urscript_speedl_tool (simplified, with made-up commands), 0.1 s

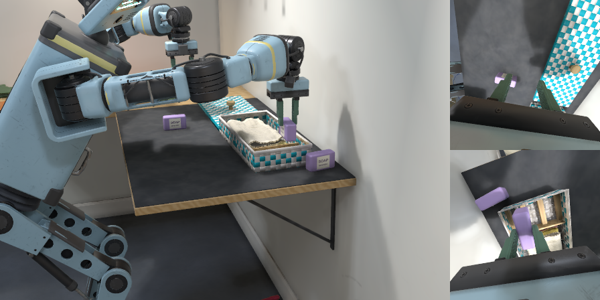R 161 461 1534, -1 100 0, -98 -1 -19, 30. L -171 412 2017, 0 100 -1, 97 0 25, 53. Base. Camera 590, -1 33 94, 100 4 0

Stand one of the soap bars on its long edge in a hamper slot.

right: speedl(in_tool([0.001, -0.011, 0.005, 0.02, 0.00, -0.07]), a=5)
right: rq_move(199)
left: speedl(in_tool([0.005, -0.014, -0.006, 0.00, 0.00, 0.00]), a=5)
left: rq_move(133)
set_base([0.000, 0.000, 0.00])
